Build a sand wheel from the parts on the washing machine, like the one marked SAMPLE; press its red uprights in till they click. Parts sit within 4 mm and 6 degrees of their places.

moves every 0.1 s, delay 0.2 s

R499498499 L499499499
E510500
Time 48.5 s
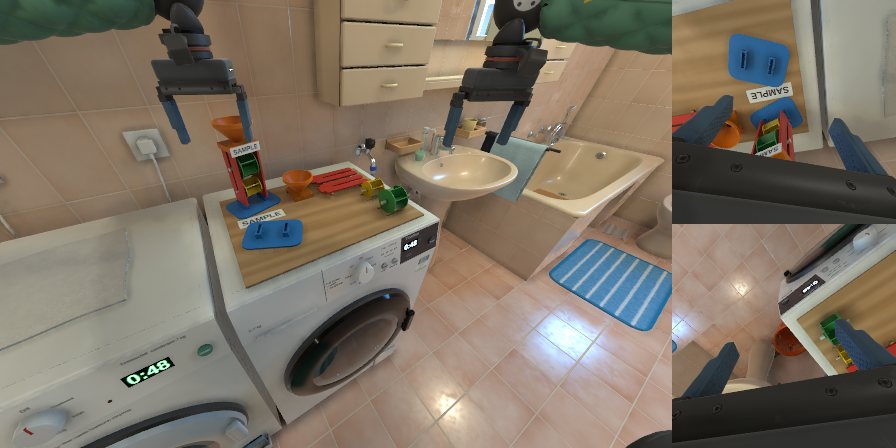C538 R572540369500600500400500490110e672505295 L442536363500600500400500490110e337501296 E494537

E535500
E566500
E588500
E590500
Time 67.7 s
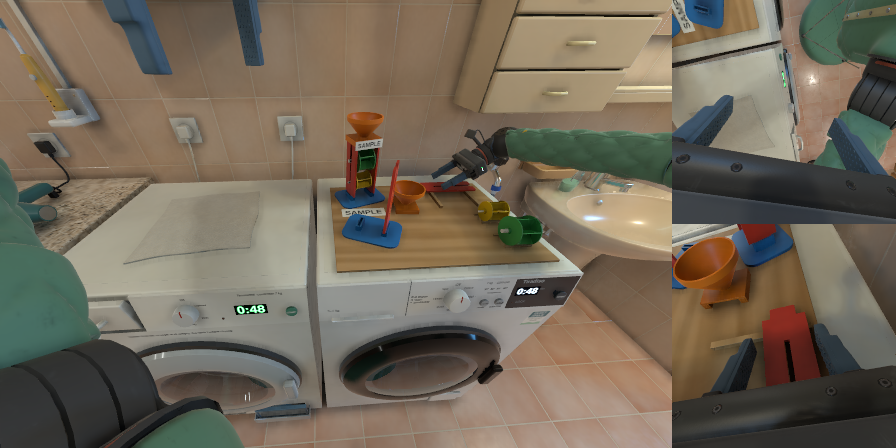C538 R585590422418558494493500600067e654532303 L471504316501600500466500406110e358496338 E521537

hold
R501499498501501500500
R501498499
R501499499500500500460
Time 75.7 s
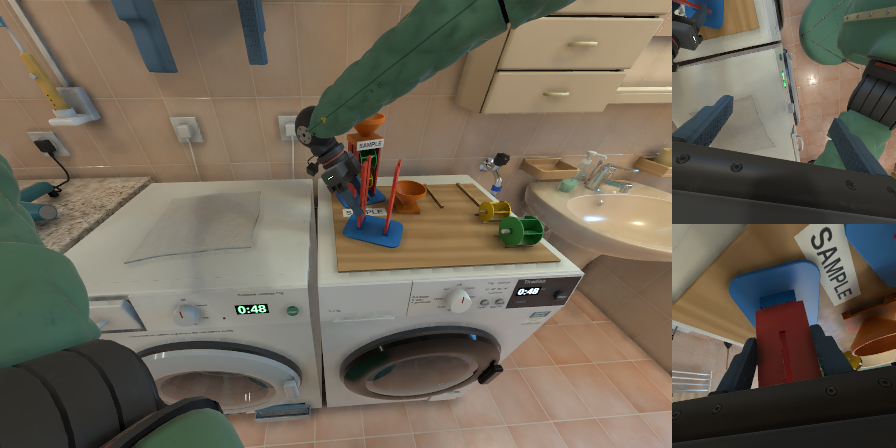C538 R518579370554582480535500594059e572468312 L473504316501600500466500406110e360495338 E521537

R499498500
R491491503
R484481505
R484468504e485496498
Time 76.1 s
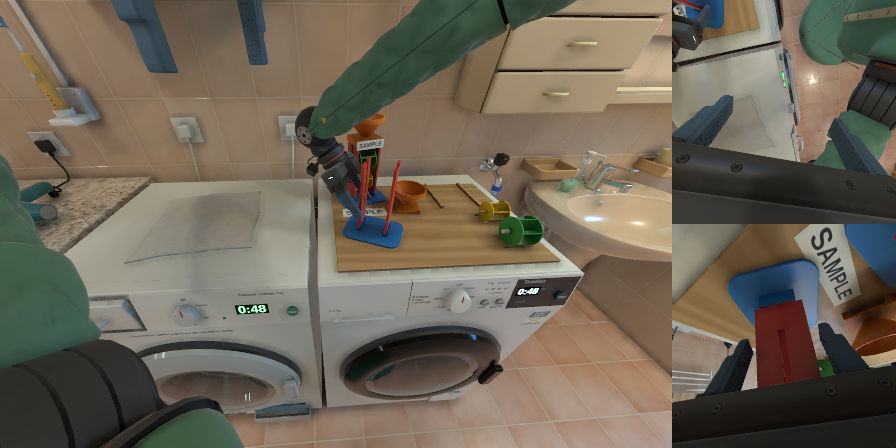C538 R517579371554582480535500594076e571468312 L473504316501600500466500406110e360495338 E521537

R490457503500500500497e490490493
R495448502501499501500e498487489
R499445501501498503479e506487487
R499445503501496507500e514489487
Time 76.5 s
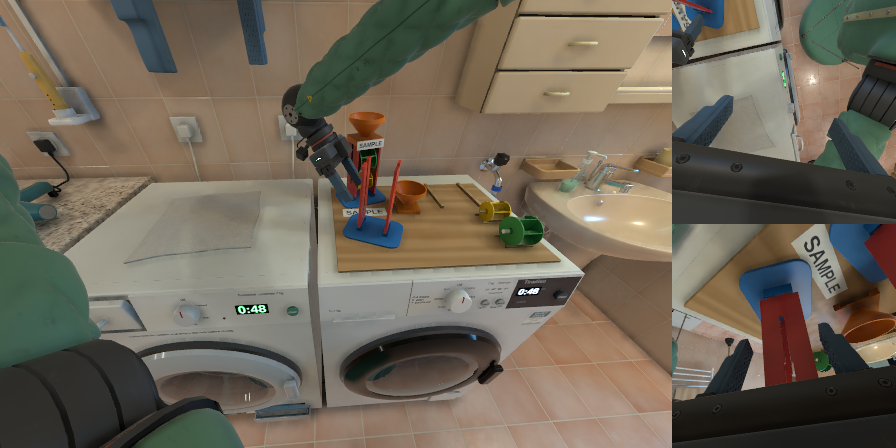C538 R511564373554582480534500594073e569462307 L473504316501600500466500406110e360495338 E521537

R500447505502493511480e521492488
R509453507503491514500e534495488
R521463506503490514500e543500490
R536484504502492511500e549506492
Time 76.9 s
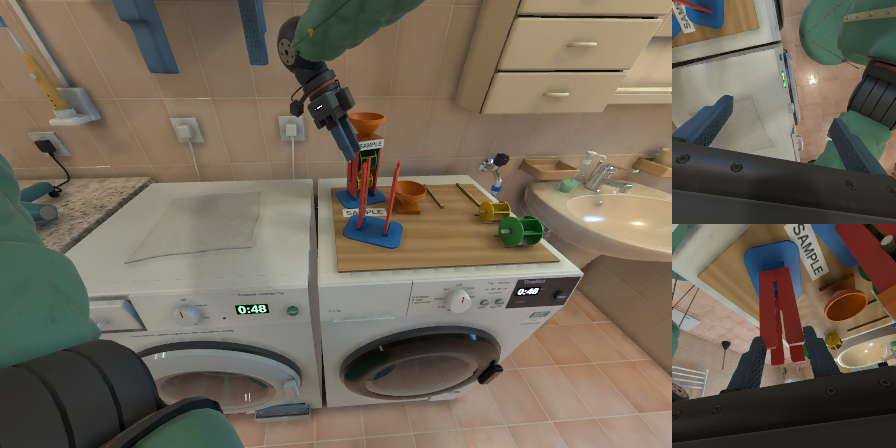C538 R511541375544589487526501596033e580456300 L473504316501600500466500406110e360495338 E521537

R547504502502495509496e550512495
R551516502501496507500e549516495
R551518501501496506500e546517495
R549518500501496505500e545518494
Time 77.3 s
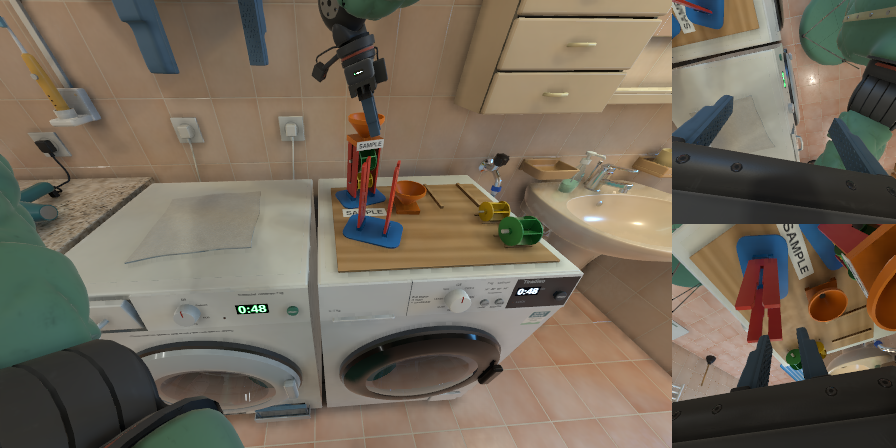C538 R527537378530595494516501599029e603459294 L473504316501600500466500406110e359495339 E521537

R551518500501496505496e546520493
R552518500501496505500e545522491
R552518500501497505500e544523490
R550518501501497505500e541524489
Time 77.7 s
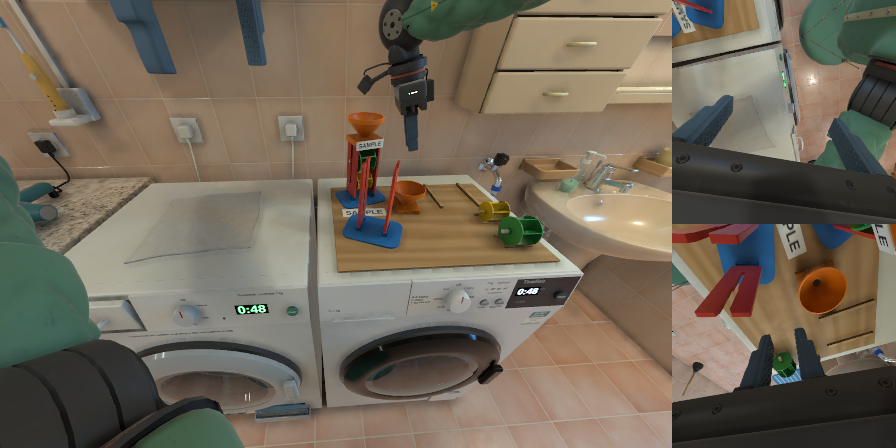C538 R549546378523597497509501600025e623466288 L472504316501600500466500406110e359495338 E521537

R550518501502496506497e540525488
R551518501502496506500e540526486
R550517500501496505500e536526487
R550518500501497505500e534528487
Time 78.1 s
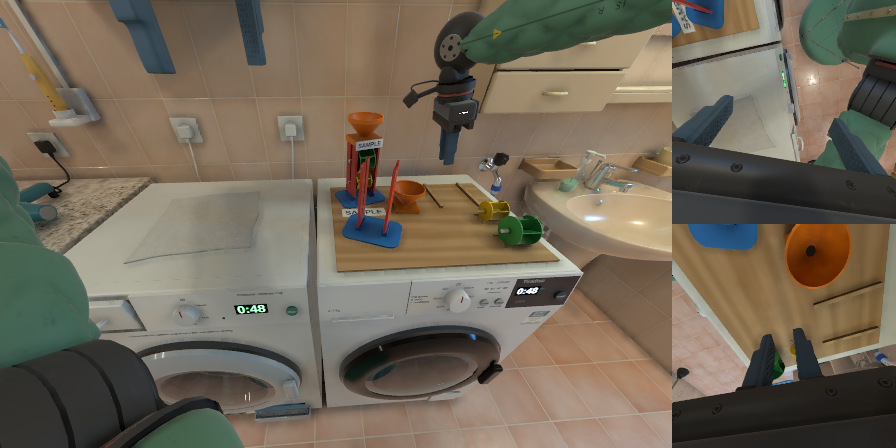C538 R571555379514599500504500600022e642475281 L472504316501600500466500406110e358496338 E521537

R550518500501497505496e533528486
R551517500501496505500e532529485
R550519500501496505500e529529486
R544525500501497505500e525529489
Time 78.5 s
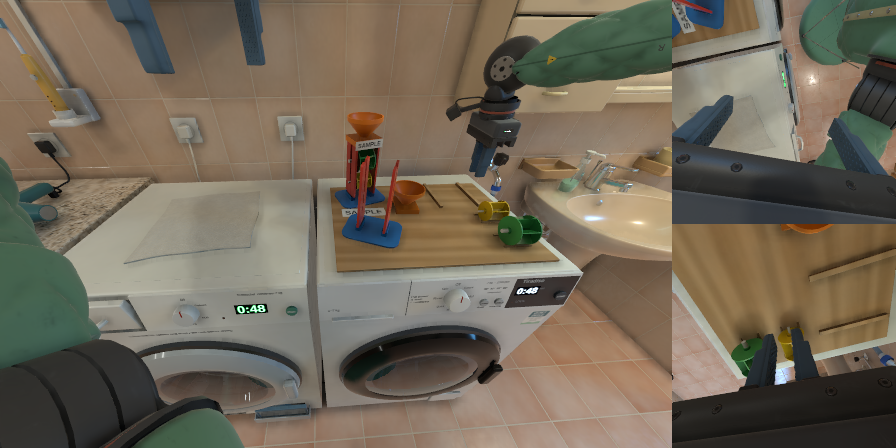C538 R592563380507600502498499600018e657487272 L472504316501600500466500406110e358496338 E521537

R535529500501498504500e519527495
R520528500501499502500e511520501
R508524499
R500512499
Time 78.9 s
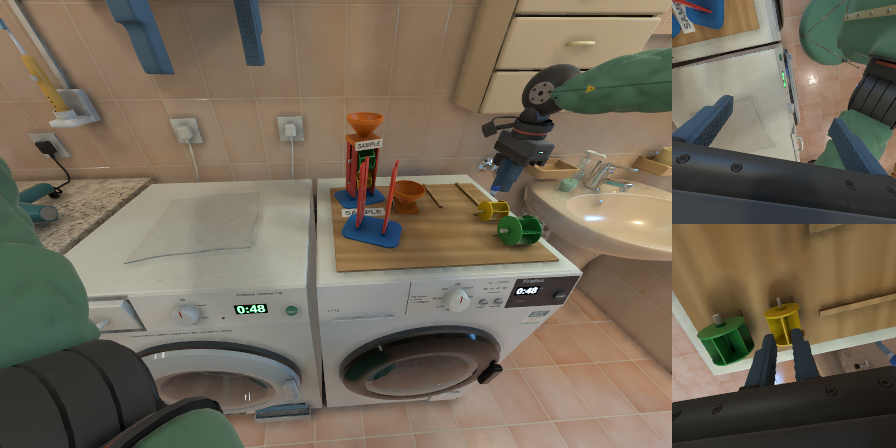C538 R609575381500600503494497600018e665497268 L472504317501600500466500406110e357496338 E521537

R499503499
hold
hold
hold
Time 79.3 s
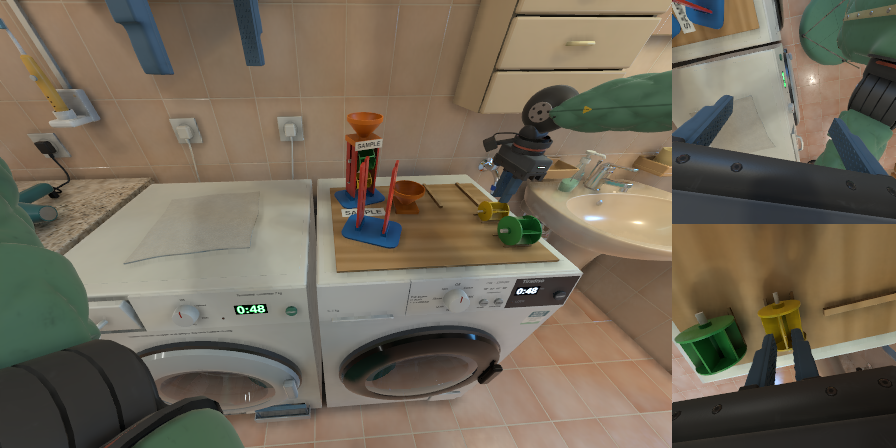C538 R610580381500600503494497600018e666498268 L472504316501600500466500406110e358496338 E521537

hold
hold
R499499499
hold
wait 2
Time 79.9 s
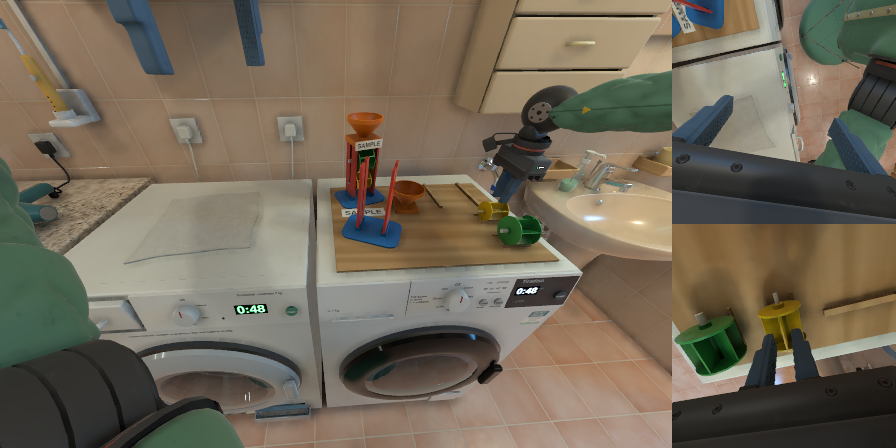C538 R610580381500600503494497600018e666498268 L472504317501600500466500406110e358496338 E521537

R501506498500499500500
R501512498501499500500
R500513499
R500509499
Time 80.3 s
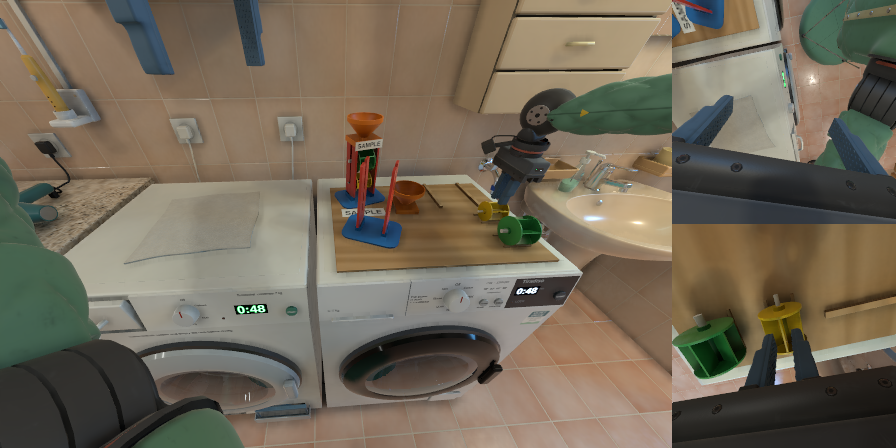C538 R610583381500600504493496600018e667499269 L472504317501600500466500406110e358496338 E521537

R500504499
hold
hold
R501498499500500500482
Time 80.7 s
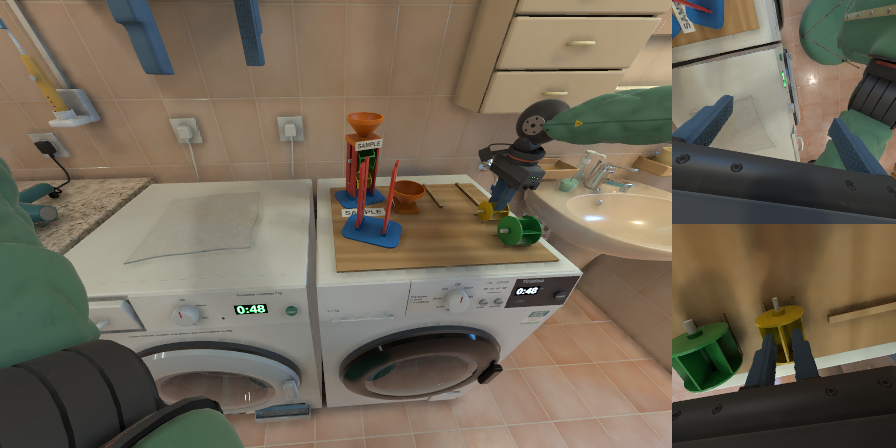C538 R610586381500600504493496600018e667501269 L472504316501600500466500406110e358496338 E521537

R501499499
hold
hold
R500493499
R499482499e496494502
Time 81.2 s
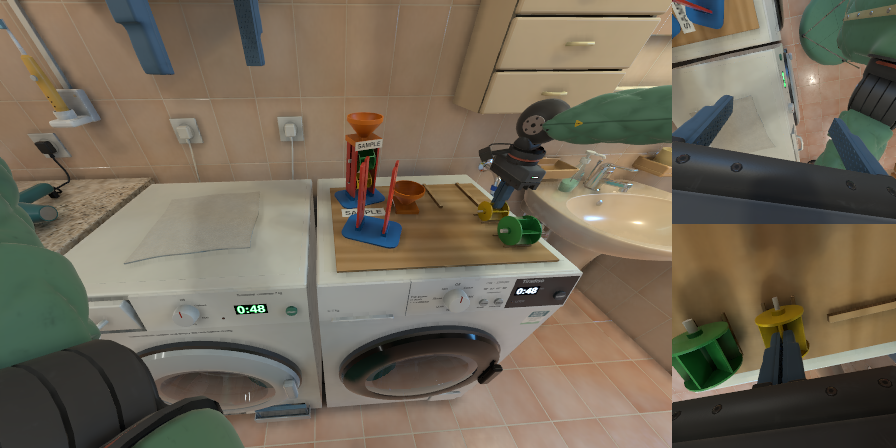C538 R610586381500600504493496600001e667501269 L472504317501600500466500406110e358496338 E521537

R491472497503501500500e495488498
R478468495508503499500e494484495
R468467493512504498500
R462465493513505498500
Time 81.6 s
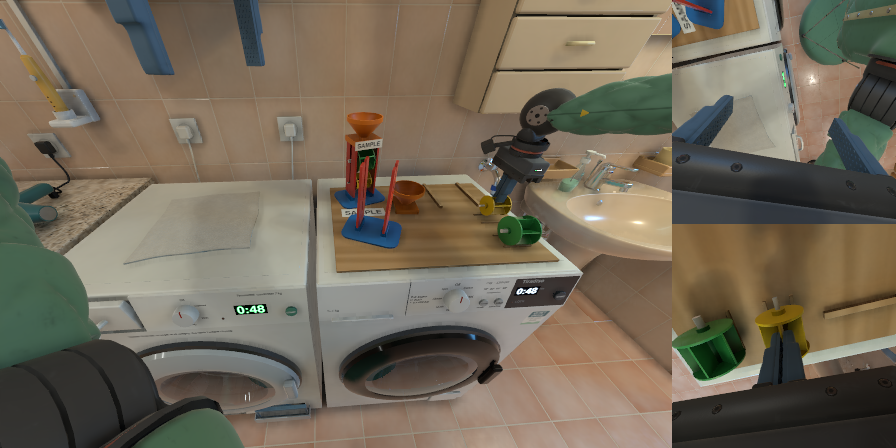C538 R607578380500600507495493600001e665495266 L472504316500600500466500406110e357496338 E521537

R459463492514505498500
R460464492514505498500e484474496
R461463492514506498500e482472496
R461463492514506498500e481473498
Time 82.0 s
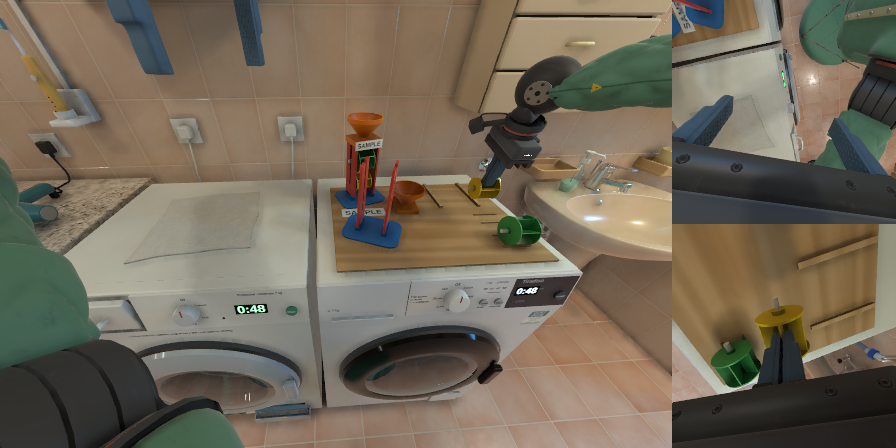C538 R590563378505596527501473596001e660484262 L472504317501600500466500406110e358496338 E521537

R460462492515505498500e478472499
R460463492515505499500e476471499
R460464491514505499500
R459465491514505498500
